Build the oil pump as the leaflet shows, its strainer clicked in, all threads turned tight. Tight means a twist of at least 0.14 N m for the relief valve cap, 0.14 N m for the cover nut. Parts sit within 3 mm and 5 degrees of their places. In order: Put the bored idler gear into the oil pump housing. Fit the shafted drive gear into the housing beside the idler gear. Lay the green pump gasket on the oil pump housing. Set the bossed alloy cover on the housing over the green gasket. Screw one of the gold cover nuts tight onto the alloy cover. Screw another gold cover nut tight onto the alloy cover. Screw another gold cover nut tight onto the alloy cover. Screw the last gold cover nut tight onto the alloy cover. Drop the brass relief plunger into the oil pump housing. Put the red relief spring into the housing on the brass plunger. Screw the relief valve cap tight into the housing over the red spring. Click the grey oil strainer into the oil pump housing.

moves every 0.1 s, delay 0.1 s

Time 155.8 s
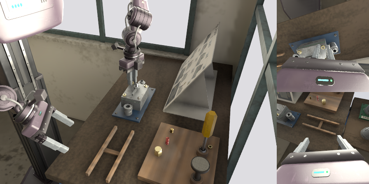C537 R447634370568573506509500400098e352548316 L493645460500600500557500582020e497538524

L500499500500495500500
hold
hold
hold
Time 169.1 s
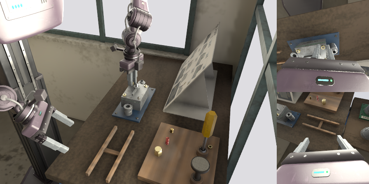C537 R447634370568573506509500400098e351548316 L493645459500600500552500585020e497538524

hold
hold
hold
L499499500499512500500
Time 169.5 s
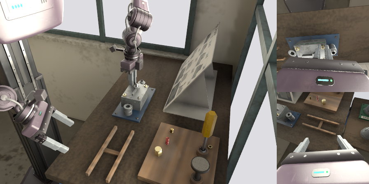C537 R447634370568573506509500400098e351548316 L494645459500600500549500587012e497538524

L499499500499533500500
L499499500500548500500
L499500500500552500500
L499500500500553500500e503498497
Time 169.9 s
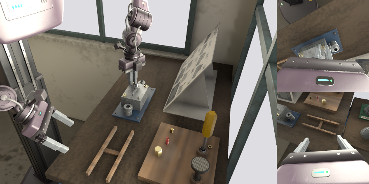C537 R447634370568573506509500400098e351548316 L494645459500600500581500558012e497538524

L499500500500553500500
L499500500500553500500
L499500501500553500500
L499500501500553500500
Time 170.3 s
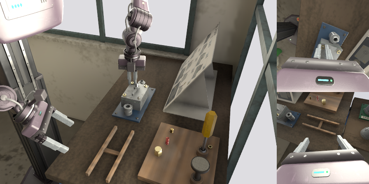C537 R447634370568573506509500400098e352548316 L493645459500600500596501471012e498537523

L499500501500553500500e503497497
L499500500500553500500
L499500500500553500500
L499500500500552500500
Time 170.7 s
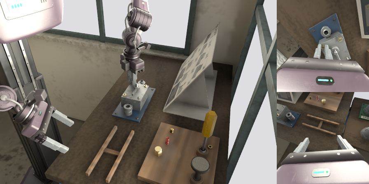C537 R447634370568573506509500400098e352548316 L493645459500600501553501415012e498536522

L499500500500553500500
L499500500500553500500
L499500500500553500500
L499500500500553500500e503497497
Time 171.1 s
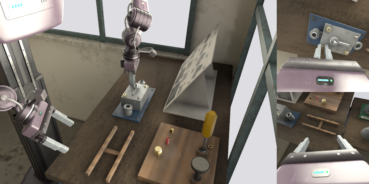C537 R447634370568573506509500400098e352548316 L493645459500600501475501403012e498536522

L499500500500553501500
L499500500500548501500
L499500500500540500500
L499500500500535500500
